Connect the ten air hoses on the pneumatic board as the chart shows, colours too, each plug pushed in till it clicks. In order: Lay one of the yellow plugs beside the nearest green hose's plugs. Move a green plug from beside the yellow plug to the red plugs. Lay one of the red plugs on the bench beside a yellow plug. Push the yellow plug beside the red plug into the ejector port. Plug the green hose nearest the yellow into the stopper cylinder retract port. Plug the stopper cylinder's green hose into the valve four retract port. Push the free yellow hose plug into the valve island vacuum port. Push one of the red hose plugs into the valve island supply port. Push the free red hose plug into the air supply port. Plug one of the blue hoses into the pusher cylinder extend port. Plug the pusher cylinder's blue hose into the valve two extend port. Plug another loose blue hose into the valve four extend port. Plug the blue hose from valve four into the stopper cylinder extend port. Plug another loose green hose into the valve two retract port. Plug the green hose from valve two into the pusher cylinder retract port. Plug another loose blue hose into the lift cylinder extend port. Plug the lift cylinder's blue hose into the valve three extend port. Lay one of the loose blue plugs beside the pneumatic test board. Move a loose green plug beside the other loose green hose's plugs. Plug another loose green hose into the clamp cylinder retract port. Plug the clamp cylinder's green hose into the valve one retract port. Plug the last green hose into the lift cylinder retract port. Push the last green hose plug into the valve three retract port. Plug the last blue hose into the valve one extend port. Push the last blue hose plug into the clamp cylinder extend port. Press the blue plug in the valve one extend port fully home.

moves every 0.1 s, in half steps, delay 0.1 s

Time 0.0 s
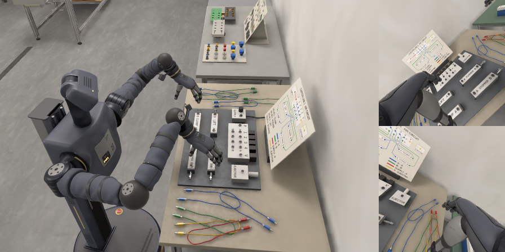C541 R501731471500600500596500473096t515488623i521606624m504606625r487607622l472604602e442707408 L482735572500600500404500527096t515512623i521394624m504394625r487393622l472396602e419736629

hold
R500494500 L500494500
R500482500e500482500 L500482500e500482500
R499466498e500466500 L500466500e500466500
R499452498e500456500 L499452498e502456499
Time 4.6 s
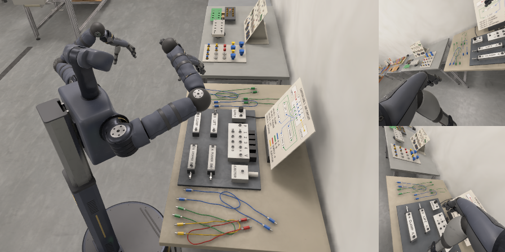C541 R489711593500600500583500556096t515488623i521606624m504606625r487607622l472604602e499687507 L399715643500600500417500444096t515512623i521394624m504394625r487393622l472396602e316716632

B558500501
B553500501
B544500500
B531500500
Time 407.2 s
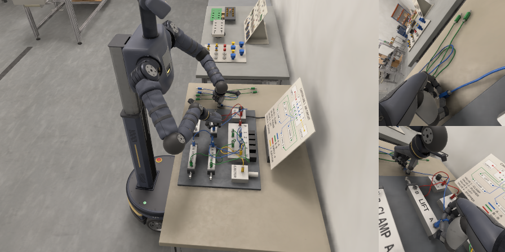C541 R516792583506600507590492543000t517538604i519556607m507545563r490543556l478542551e469733492 L527810653482598494484491402003t518467606i518442607m507457573r490460565l479461558e504745703

Lm500500497r500500497l501500497
R499530496 L503500500m500500497l500500498
L504494499m500500497r500500497l500500498e507492502
R498528497 L504486499i500508496m500500497l500500498e514484505
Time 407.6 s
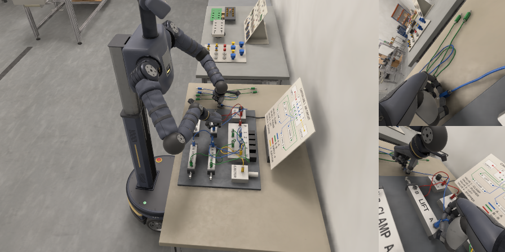C541 R516792583506600507590492543000t517537604i519556606m507545563r490543556l478542551e469733492 L527810653482598494484491402002t518466606i520442608m507457569r490460561l479461555e504745703

R499520498 L504474499t500492496i500509495m500500497r500499497l500499498e522474509
R499510498 L503466500e527466509
R500504497 L503464500t500492497i502509495m500499498l500499499e530462510
R502498499 L501466502m500499498r499499499l500499499e526464508
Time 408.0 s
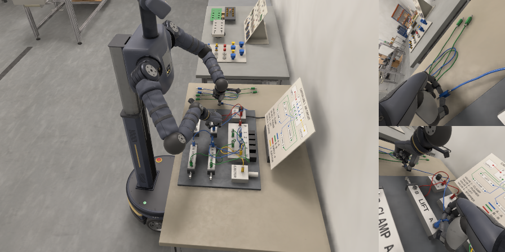C541 R516792583505600506590493543000t517537605i519555607m507545563r490543556l478542551e470732492 L528805653482598494484491402001t518466606i518442608m507457565r491459558l479460552e508740704

R500498500 L500478500e516476505
L499490498
Rt501507497i501494497 L500498500m500499499r500499499l500499499
R500500500t501504498i501496498
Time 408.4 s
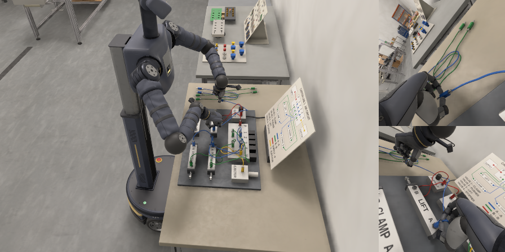C541 R516792583504600505590494543000t517537606i519555608m507545563r490543556l478542551e470732492 L528800653482598495484492402002t518466606i519442608m507456563r490459557l478459552e512735705

Rm500500501
L500500500
Rr500500501l500500501 L499500498500502500500
Rt501500499i500500498m500499503r500499502 L496496501499512498500
Ri500502499m499499507r500498506l501498505 L494492505500526497500
